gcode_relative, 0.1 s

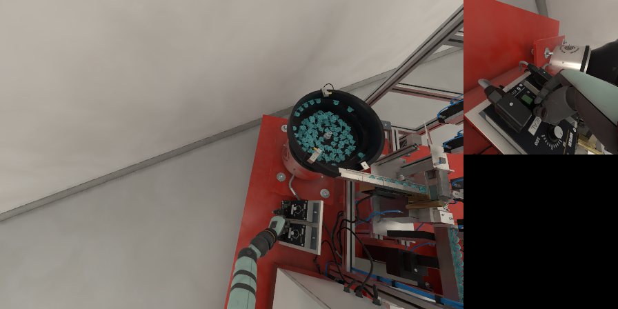R 236 -270 198, -24 -75 -62, 97 -16 -18, 5, tips 14 37 124, 21 56 124, 5 56 125, -11 40 63, -27 38 57. Base. Head -4 69. Camera 256 -3 1193, 36 -2 -93, -7 -100 0

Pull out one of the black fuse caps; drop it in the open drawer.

G91 G1 X0.5 Y1.6 Z1.1 A0.0 B0.0 C0.0 S0.0
M100 (ring) 0.0 0.0 -1.4
